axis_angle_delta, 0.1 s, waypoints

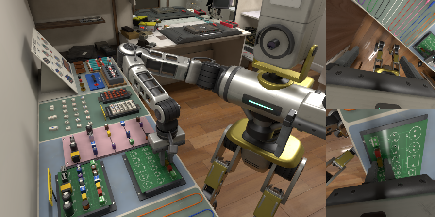R 317 -196 36, 0 0 -100, 91 -41 0, 19. L 361 180 327, 0 0 -100, 0 -100 0, 110. Base. Camera 742 162 639, -62 -54 -57, -66 75 0

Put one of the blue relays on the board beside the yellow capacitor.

right position: 1.5 -3.7 3.3; rotation: 0.68 0.48 0.56 0.4; gripper: 2.2
left position: 0.0 0.1 0.0
base: 0.1 0.0 0.0
